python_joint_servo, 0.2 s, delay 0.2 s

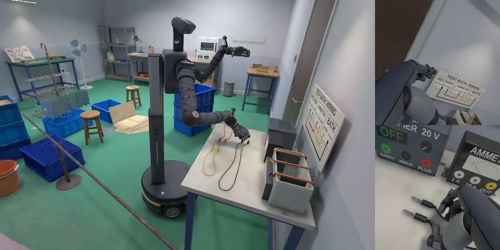R joints -7 56 -23 115 12 -53 89, 459 -329 43, 20 30 -93, 82 -57 0, 11, tips 17 29 106, 17 65 107, 6 44 74, -10 40 66, -22 40 59. L joints 53 24 -14 109 82 -64 54, 524 43 553, -16 -95 -26, -93 24 -27, 96, tips 15 12 123, 21 -106 124, 4 -106 125, -13 -107 122, -28 -104 102. Torso joints 772. Base. Camera -120 -1410 699, 16 88 -44, 99 -16 4
right.servo_j([-0.126, 0.981, -0.393, 2.009, 0.208, -0.928, 1.560])
right.gripper.move(0.011)
right.move_thumb(0.017, 0.029, 0.106)
right.move_index(0.017, 0.065, 0.107)
right.move_middle(0.006, 0.044, 0.074)
right.move_ring(-0.010, 0.040, 0.066)
right.move_little(-0.022, 0.040, 0.059)
left.servo_j([0.918, 0.420, -0.243, 1.904, 1.437, -1.119, 0.950])
left.gripper.move(0.096)
left.move_thumb(0.015, 0.012, 0.123)
left.move_index(0.021, -0.106, 0.124)
left.move_middle(0.004, -0.106, 0.125)
left.move_ring(-0.013, -0.107, 0.122)
left.move_little(-0.028, -0.104, 0.102)
torso.move(0.772)
base.move(0.000, 0.000, 0.000)

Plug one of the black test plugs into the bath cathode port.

right.servo_j([-0.060, 0.899, -0.458, 1.934, 0.158, -0.925, 1.546])
right.move_index(0.017, 0.065, 0.108)
right.move_ring(-0.010, 0.041, 0.066)
right.move_little(-0.022, 0.040, 0.060)
left.servo_j([0.917, 0.420, -0.242, 1.904, 1.438, -1.118, 0.948])
